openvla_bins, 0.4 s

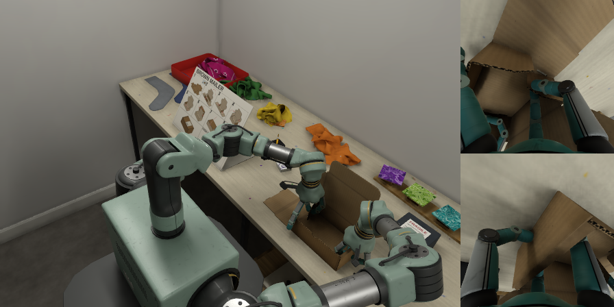R 387 331 1143, -5 68 73, -60 -61 52, 5, tips 0 -15 131, 5 6 131, -7 6 131. L 280 200 1252, 11 71 70, -25 -66 71, 69, tips 0 -3 139, 95 -55 129, -10 -11 145. Base. Camera 984, 3 -77 -63

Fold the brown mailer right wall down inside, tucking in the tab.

128 128 128 128 128 128 2 128 128 128 128 128 128 128 128 128 128 128 128 128 128 128 147 128 146 134 135 124 122 113 114 133 128 128 128
